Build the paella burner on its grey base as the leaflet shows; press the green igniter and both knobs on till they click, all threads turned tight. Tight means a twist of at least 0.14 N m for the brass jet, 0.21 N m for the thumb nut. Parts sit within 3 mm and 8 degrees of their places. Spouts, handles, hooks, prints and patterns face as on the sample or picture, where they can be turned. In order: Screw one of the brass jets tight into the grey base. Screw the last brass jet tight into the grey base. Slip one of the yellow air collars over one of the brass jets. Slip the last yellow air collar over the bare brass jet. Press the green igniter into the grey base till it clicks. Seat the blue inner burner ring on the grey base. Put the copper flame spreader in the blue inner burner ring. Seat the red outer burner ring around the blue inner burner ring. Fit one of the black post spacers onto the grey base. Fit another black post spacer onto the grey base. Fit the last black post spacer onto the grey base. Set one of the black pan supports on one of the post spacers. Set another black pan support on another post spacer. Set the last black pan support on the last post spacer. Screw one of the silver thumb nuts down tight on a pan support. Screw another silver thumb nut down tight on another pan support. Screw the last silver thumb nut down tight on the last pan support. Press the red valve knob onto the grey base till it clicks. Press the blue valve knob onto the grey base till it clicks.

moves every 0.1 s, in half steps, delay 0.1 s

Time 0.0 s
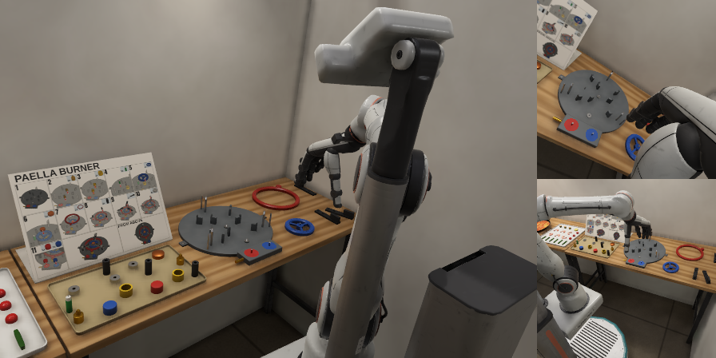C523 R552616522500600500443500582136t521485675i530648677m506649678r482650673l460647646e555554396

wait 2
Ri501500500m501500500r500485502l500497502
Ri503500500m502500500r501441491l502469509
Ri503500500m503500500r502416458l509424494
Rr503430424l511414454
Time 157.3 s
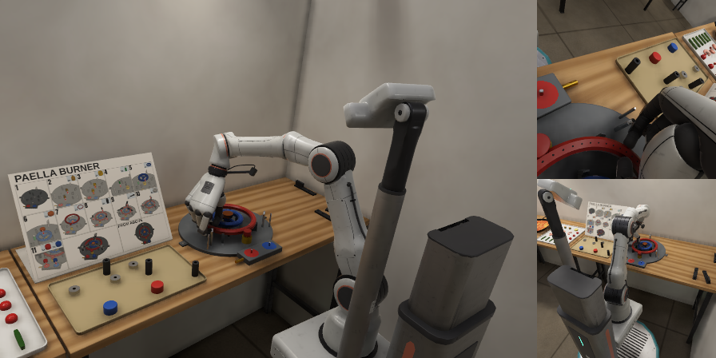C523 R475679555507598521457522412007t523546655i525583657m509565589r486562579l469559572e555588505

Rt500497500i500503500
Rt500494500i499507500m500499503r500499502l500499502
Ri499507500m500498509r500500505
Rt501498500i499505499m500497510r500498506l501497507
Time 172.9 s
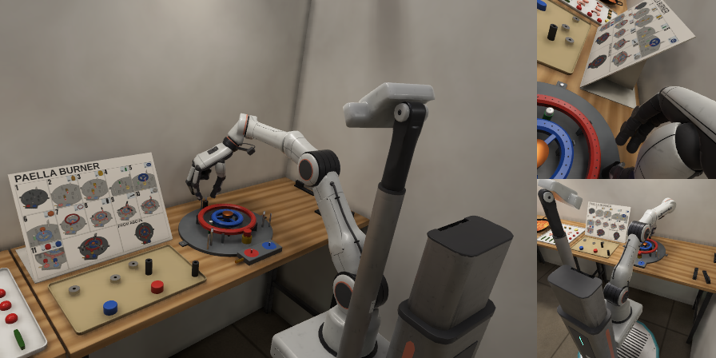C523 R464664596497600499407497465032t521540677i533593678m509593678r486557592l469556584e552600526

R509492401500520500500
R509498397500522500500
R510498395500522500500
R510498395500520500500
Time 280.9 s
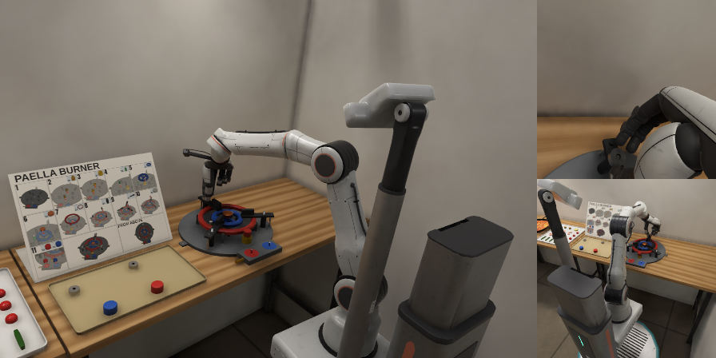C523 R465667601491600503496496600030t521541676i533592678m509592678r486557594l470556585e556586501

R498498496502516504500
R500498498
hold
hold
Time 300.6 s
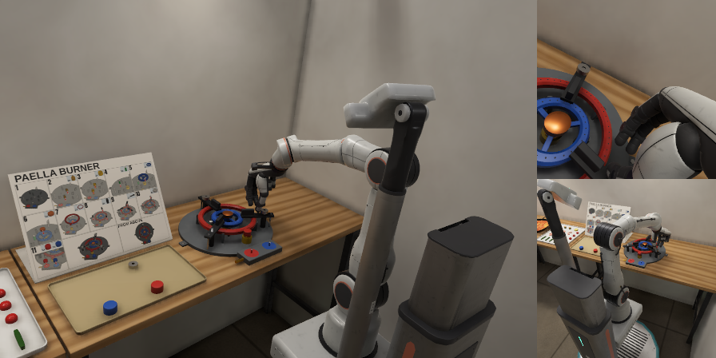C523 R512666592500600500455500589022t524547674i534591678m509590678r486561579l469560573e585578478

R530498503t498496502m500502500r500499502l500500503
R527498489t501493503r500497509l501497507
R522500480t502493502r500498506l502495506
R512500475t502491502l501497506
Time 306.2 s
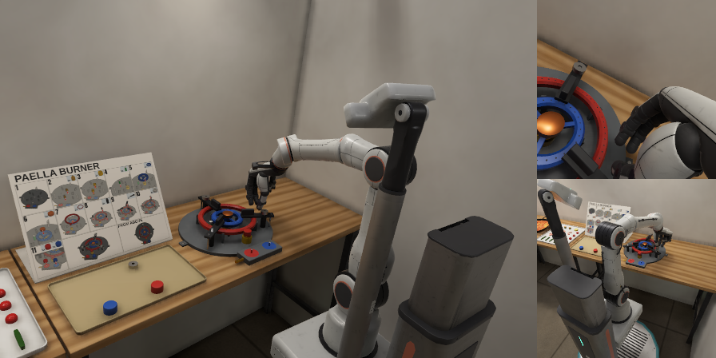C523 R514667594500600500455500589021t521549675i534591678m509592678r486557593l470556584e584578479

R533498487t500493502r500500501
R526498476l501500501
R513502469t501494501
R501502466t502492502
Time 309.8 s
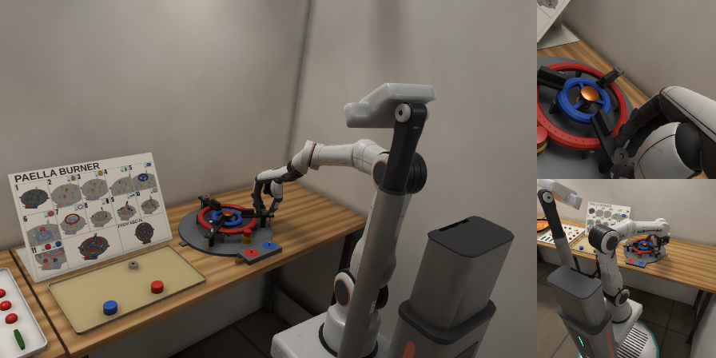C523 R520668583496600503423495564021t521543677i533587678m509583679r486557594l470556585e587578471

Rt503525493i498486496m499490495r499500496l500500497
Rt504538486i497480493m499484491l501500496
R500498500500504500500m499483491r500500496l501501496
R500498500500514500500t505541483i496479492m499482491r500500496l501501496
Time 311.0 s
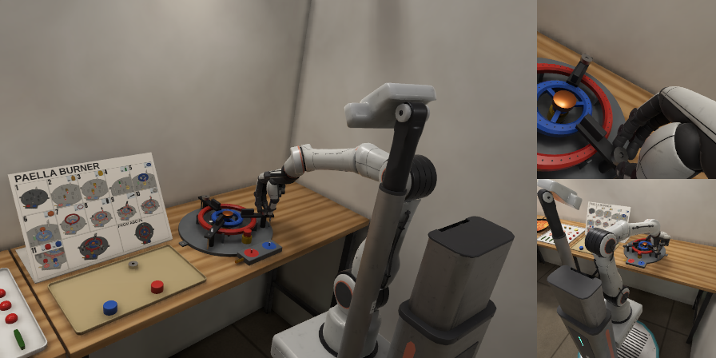C523 R520668583497600504454495589011t514550675i536584678m509580676r486559582l469559574e591579467

hold
R498498498500502498500t516538483r499502499
R498498498500508498500
R496498498500518500500t517539483i494477490r500501499
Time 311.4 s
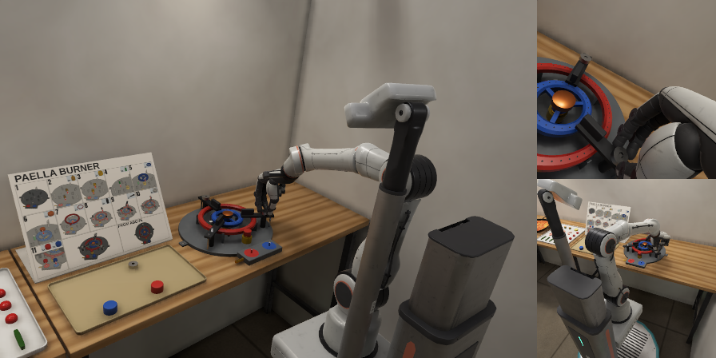C523 R520668583498600504455496589011t515550675i536584678m509580676r485560580l469559573e591579467

R496498498500526500500
R496500498500530500500
R496500498500532500500t518539483i493476490m498485493
R496498498502528500500
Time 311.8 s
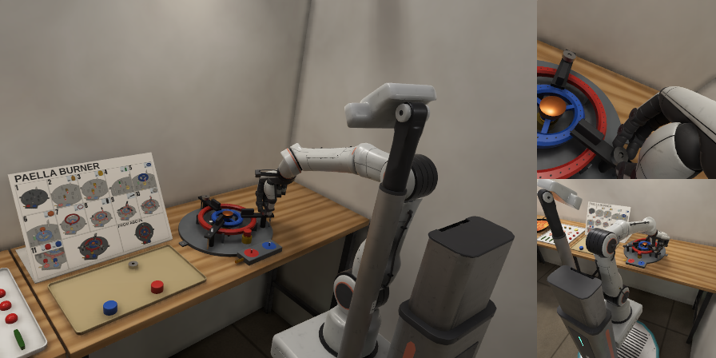C523 R520668583498600504473496596011t515550675i536584678m509580676r486561580l469559572e592579467

R496498500502518498500t519539483
R496500500500508498500
Rt519540482i496474489m500487493
hold
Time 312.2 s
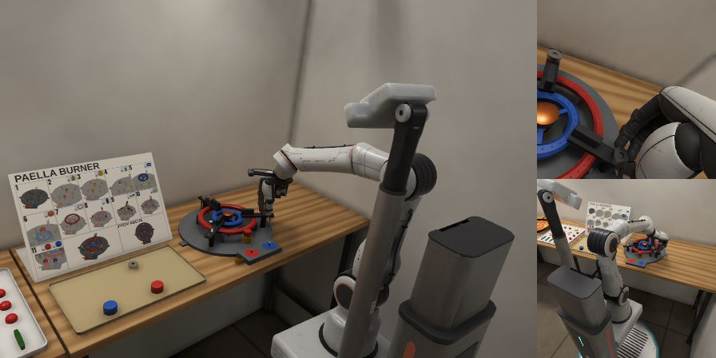C523 R520668583499600505484495599012t516549675i533585678m508578676r486561580l469559572e592579469

hold
R496498500500508500500
R496498500500520500500t520540482m500488494
R496500500500528500500
R496500500500530500500
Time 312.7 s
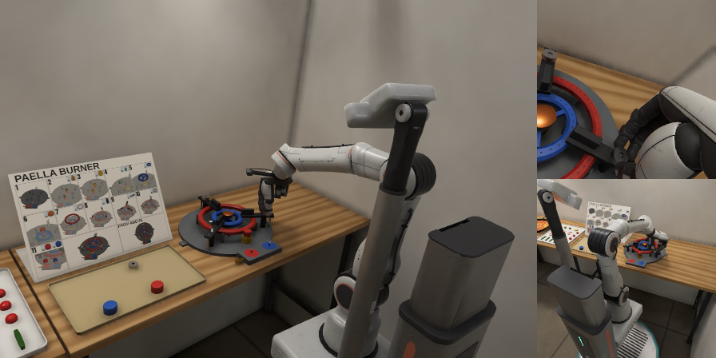C523 R520668583500600505493495600012t516549675i533585678m508579676r486561580l469559572e591579470

R496500500500530500500
R494500503500528500500t521541481i496473488
R494500503500520500500
hold
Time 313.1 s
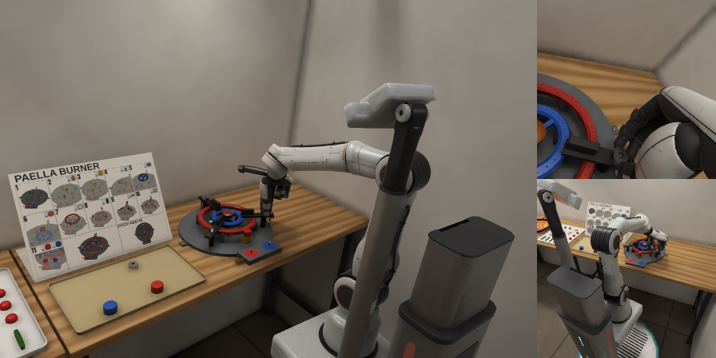C523 R520668583500600505510495599012t516549675i534584678m509579676r486561580l469559572e590578473

hold
R496498502t520537485i493477490m498488494
Rt510518495i496489497m499494498
Rt500499500i501500500m501500500
Ri502501500m501501500
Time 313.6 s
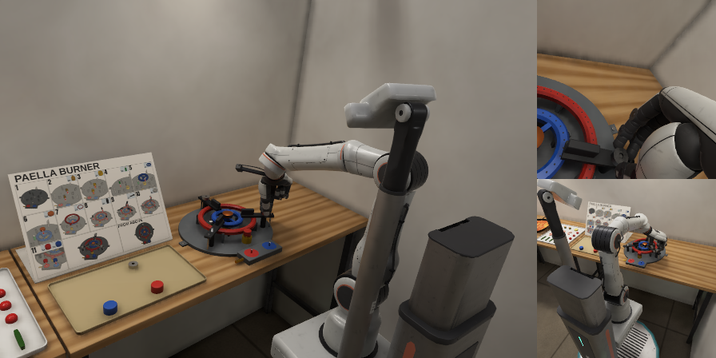C523 R520668583500600505514495599013t514548675i535584678m509580677r486561580l469559572e589578474

R496498500t501499500m501502500
Rt502499500i500502500m500503500
Rt502497500i500504500m500504500
Rt506491500i499510500m500512500r500499502l501497504
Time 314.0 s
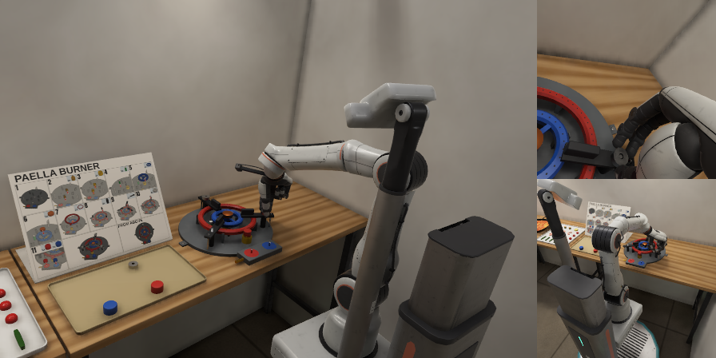C523 R520668583500600505515495599018t514545676i536586678m510583677r486561580l469559572e589578474

Rt508491500i498508500m499515500r500497509l500498504
Rt507493501r500498506l501497508
Rt502499501m499503501r500499504l501499506
Ri499501500m500498501r500500503l501500503
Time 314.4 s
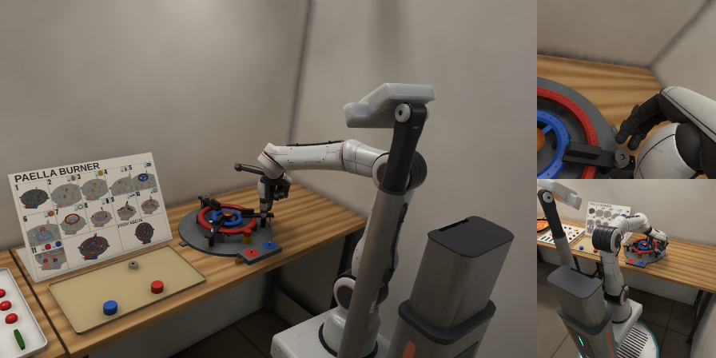C523 R519668583500600505515495599040t522535676i535594678m509598677r486558587l469556580e589578474

R502500500t499502500l501500502
R504500500r500500503l500500503
Rt500501500r500500503
Rr500500503l500500502
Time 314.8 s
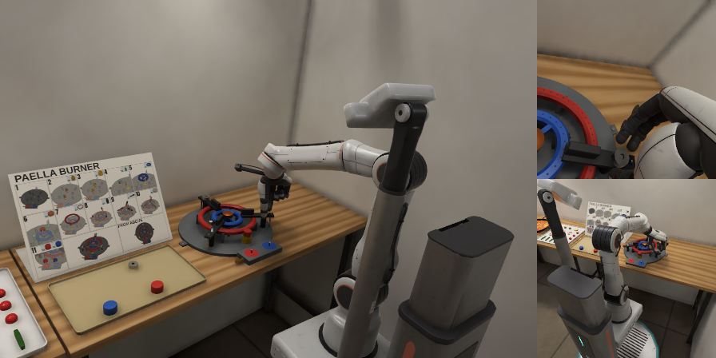C523 R520668583500600505515495599037t521537676i534595678m509595678r486558591l469556583e589578474

Rr500500503
Rr500499502l501500501
R500498500500492500500t500501500m500499500
R500498500500478500500t501511498i499495499m500495498r500500499l501500499
R502500498498464500500t500502500i500498500m500498500r500500501l501500500
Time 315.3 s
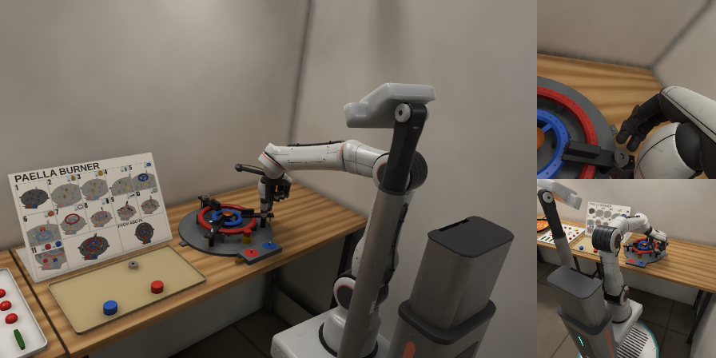C523 R519668583500600505510495599035t521538676i534595678m509595678r486557594l470556584e590578473

R504500498498454500500t501508498i499496499m500496499r500500499l500500499
R504498500500452500500t502519494i499491498m500491497r500500496l500500497
R504498500500454502500t502527491i498487496m499487495l501500496
R502496502500456502500t499494502i501503502m500504502r500500499l501500500
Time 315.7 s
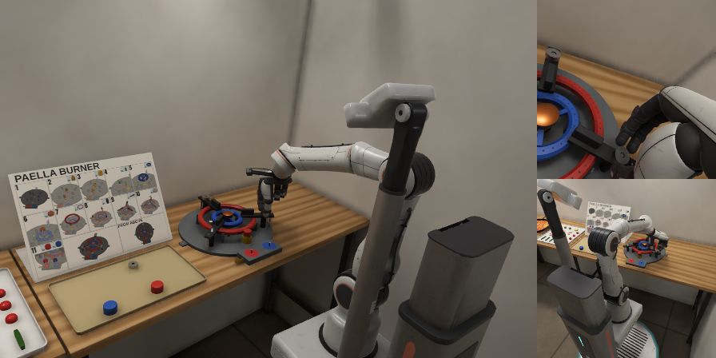C523 R520668582500600503477497597019t523548674i533589677m509587675r486557591l470556582e592579468

R502496504500458502500t498490503i501504502r500500503l500500503
R502496504500460502500t498489502i501504501m501509503l500500503
R502498502500462502500t499495501m500503501r500500503l500500502
R502498502500462502500t500500499i500500499m500500499
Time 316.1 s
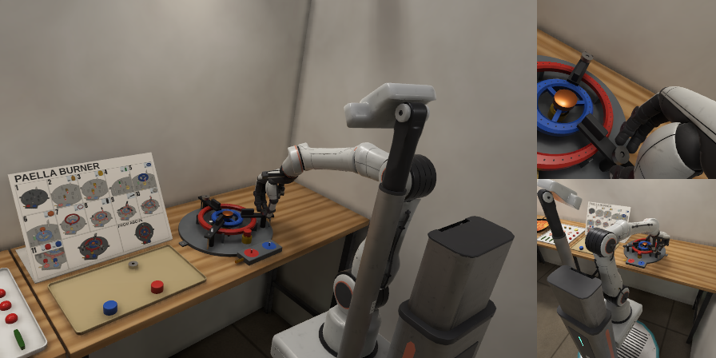C523 R520668583499600503452497587032t521540677i534593678m509593678r486557592l470556584e591579467

R502498502500462502500t500506500i500496500m500496500
R500498502500462502500t500507500i500495500m500495500
R500500500500464502500t500505500m500495500
R500500500498480502500t500505500i500499500m500494500
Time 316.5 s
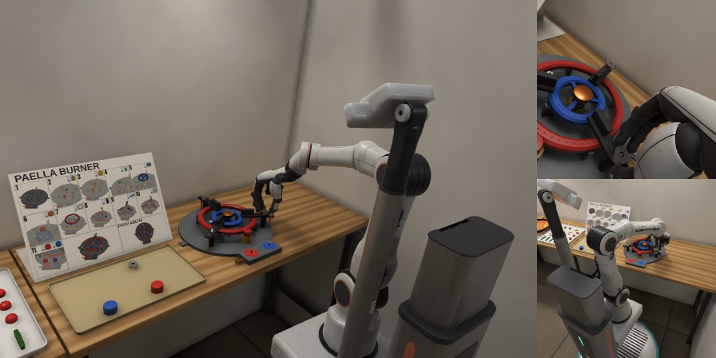C523 R520668583498600504426496567025t521544677i534589678m509590678r486557594l470556585e588579471

Rt500500499i500501500m500495500
R502500500m500495500
R502500500500506500500t500502500i500499500m500499500
R502500498500516500500t502518496i499491498m500493497r500500498l500500498
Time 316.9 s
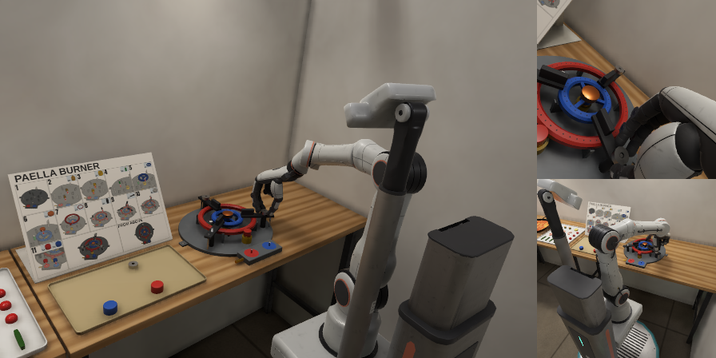C523 R520668583497600503423496563023t521544676i534590678m509585679r486557594l470556585e587578472

R502500498500524500500t504534489i498484495m499486493r500500496l501500496
R500500498500532500500t505544481i497480492m499480489r500500496
R498500498500536500500i496480492r500500496l501501496
R498500498500536500500t508542482i496479493r500500496l501501496
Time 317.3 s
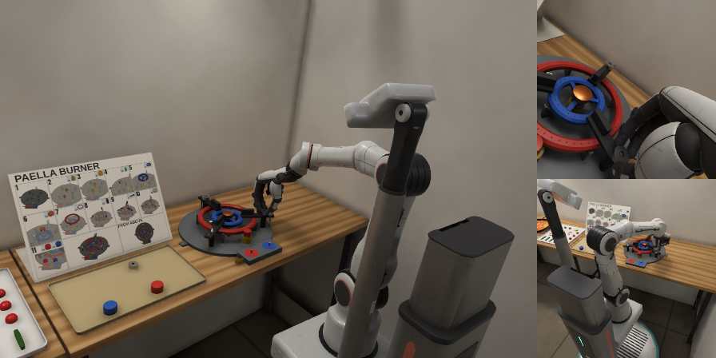C523 R520668583497600503434496575015t519548676i535587677m509582677r486557590l470556581e589579469

R498500500502536500500m499482492r500500496
R498498500502526500500t511541482m498481491r500501496l500501497
Rt513541482r500501496l500501497
R500500502
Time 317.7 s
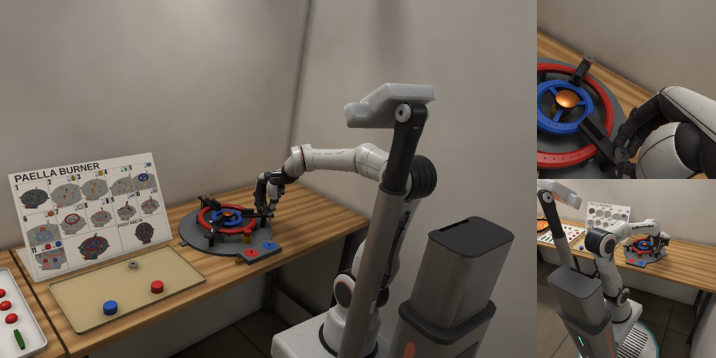C523 R520668583497600504454495589014t516549676i535585678m509583677r486557586l470557577e591579467

Rt514541482i495480492r499501496l500501497
hold
R500500502500508498500
R500500502500518498500t515541482i494480492r500502498l500501499
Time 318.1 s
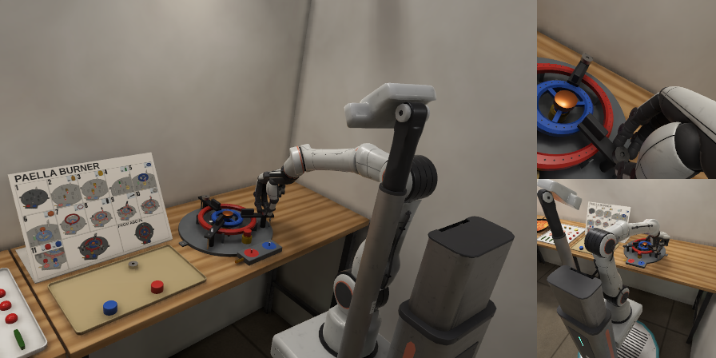C523 R520668583497600504454495589013t516549676i536585678m507582677r486558581l469559573e591579467

R500500502500528500500
R500500502500532500500
R500500502502532498500
R500500502502530498500
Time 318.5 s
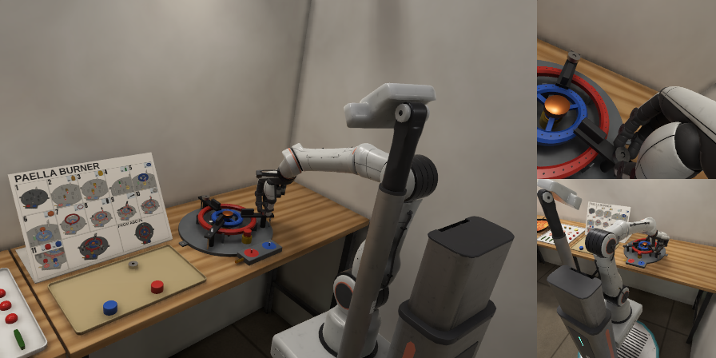C523 R520668582498600504470496595013t517549676i534585678m507582677r486560580l469560572e592579467

R502500504500522500500t515542481r499501499
R502500504500510500500
hold
hold
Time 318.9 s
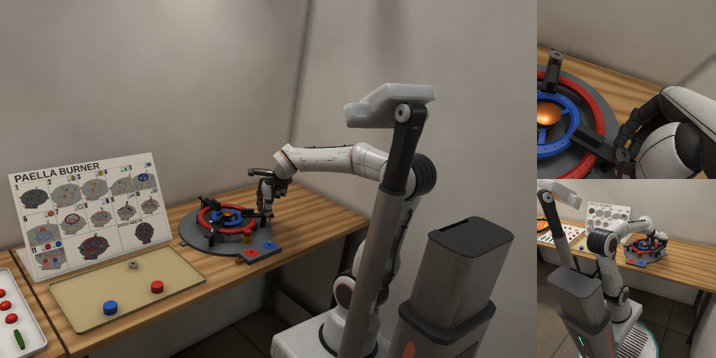C523 R519668582499600504483496598013t517549676i534585677m507582677r486560579l469560572e592579469

R502500504500514500500t517542481i495479491r500501500
R502500504500524500500
R502500504500530498500
R502500502500534498500
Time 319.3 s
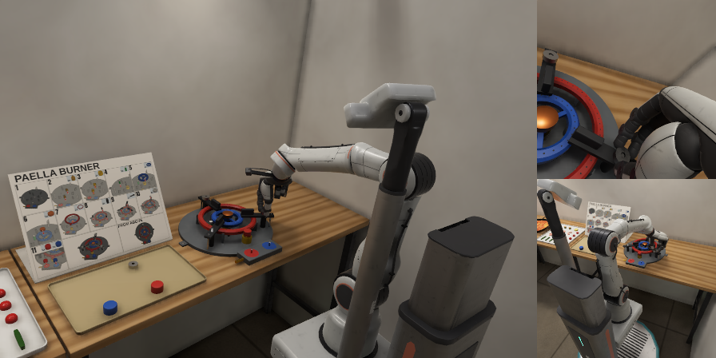C523 R519668582499600504491496599013t518549676i534585677m507582677r486561579l469560572e592579470

R502500502500532500500
R504500504500528500500
R504500504500518500500
hold
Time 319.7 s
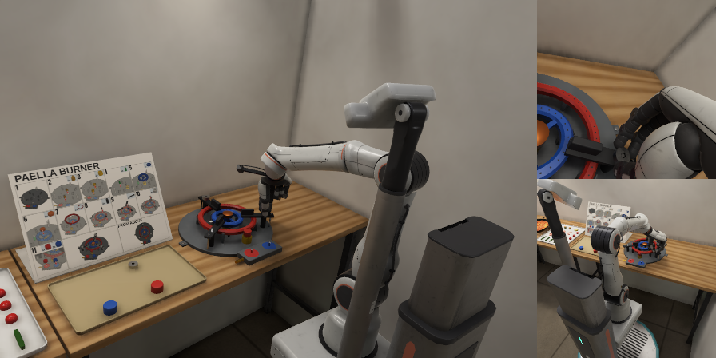C523 R519668582500600504511496599014t517549676i534585677m507583677r486561579l469560572e589578473

hold
Rt517543480
Rt513533487i497483494m500486494
R502498502500488498500t505512497i499494498m500495498
R502498502500470498500t500499500i500501500m500501500
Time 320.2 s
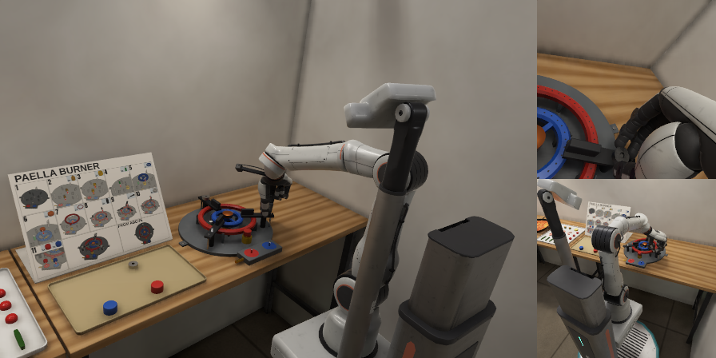C523 R520668582500600504512496599015t518548676i533586677m507582677r486561579l469560572e589578474

R502498502500460500500t499499500i500501500
R502498500500454502500t499499500i500501500m500503500
R502500500500454502500t499499500i500501500m500503500
R502498500500456502500t500494499i500505499m500507500r500499502l500499502
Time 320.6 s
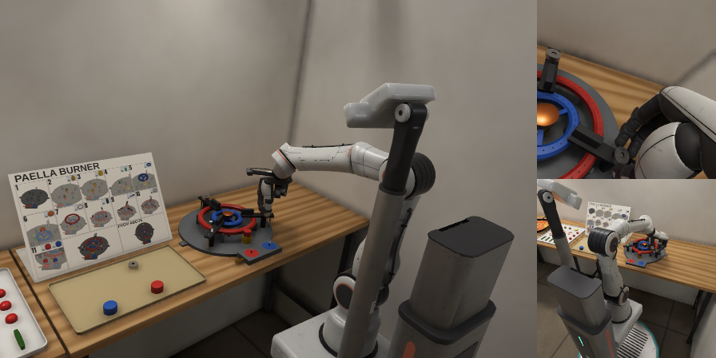C523 R520668583499600504481496598020t519545677i533589678m507584677r486561579l469560572e592579469

R502498502500458502500t501493500i500507500m501507501l500500504
R504498502500460502500t502495500i500505500r500497508l500498505
R502498500500462502500t502499501i501501501r500498505l501497508
R502498500500462502500t502501500i501498500m501501500r500496506
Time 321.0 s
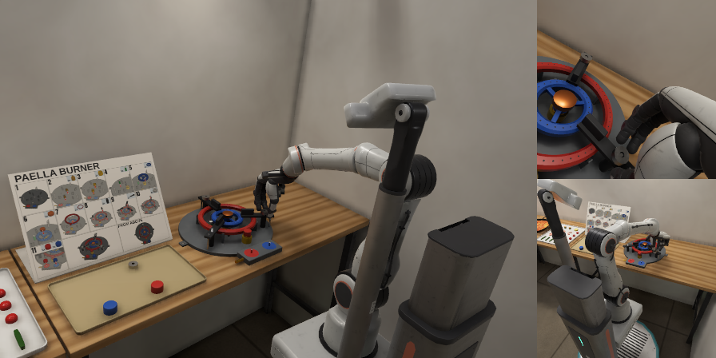C523 R520668583498600504449496586033t520539677i533595678m508592678r486558586l469557578e591579467

R502498500500460502500i500497500r500498505l501500504
R500498502500462502500t501506500i500496500m501495500r500500507l501499504
R500500502498462502500i500495500m500495500
R500500500498472502500i500495500m500495500
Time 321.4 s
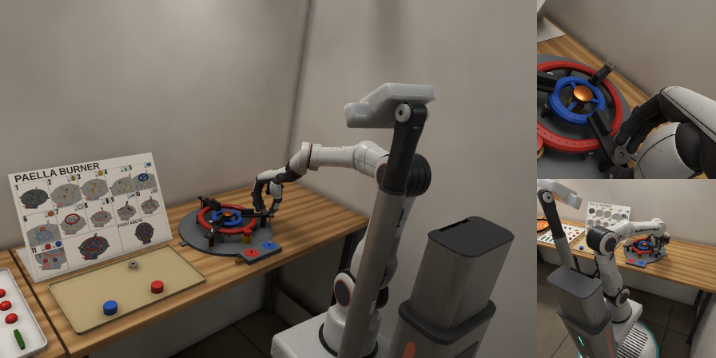C523 R520668583497600503426496567025t521544677i534591678m509588678r486557593l470555584e588579470

Rt500505500i500495500m500495500
Rt500505500i500499500m500495500
R502500500500502500500t500500499i500501500m500495500
R502502500500510500500t500509497i499495498m500496498r500500499l500500499
